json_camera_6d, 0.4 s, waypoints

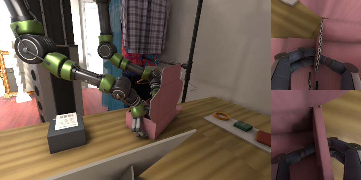R 51 197 580, 29 96 -6, -63 14 -76, 7, tips 0 -9 126, 12 15 131, -12 15 128. L 185 129 759, 46 87 -14, -61 20 -76, 0, tips 0 7 128, 12 -7 129, -12 -8 129. Base. Camera 1174, 4 -95 -32
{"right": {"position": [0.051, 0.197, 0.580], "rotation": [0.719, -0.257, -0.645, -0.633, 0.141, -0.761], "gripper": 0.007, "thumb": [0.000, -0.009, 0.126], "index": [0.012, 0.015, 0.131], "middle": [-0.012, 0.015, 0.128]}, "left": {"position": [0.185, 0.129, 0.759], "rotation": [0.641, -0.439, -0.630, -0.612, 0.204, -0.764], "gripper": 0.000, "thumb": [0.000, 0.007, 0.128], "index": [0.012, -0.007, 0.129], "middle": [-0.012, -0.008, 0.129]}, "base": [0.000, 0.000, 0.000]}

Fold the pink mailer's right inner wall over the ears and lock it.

{"right": {"position": [0.048, 0.193, 0.579], "rotation": [0.737, -0.225, -0.637, -0.595, 0.230, -0.770], "gripper": 0.000, "thumb": [0.000, -0.009, 0.127], "index": [0.012, 0.010, 0.129], "middle": [-0.012, 0.009, 0.129]}, "left": {"position": [0.184, 0.136, 0.760], "rotation": [0.633, -0.458, -0.624, -0.612, 0.196, -0.766], "gripper": 0.000, "thumb": [0.000, -0.007, 0.118], "index": [0.012, 0.003, 0.124], "middle": [-0.012, 0.003, 0.124]}, "base": [0.000, 0.000, 0.000]}
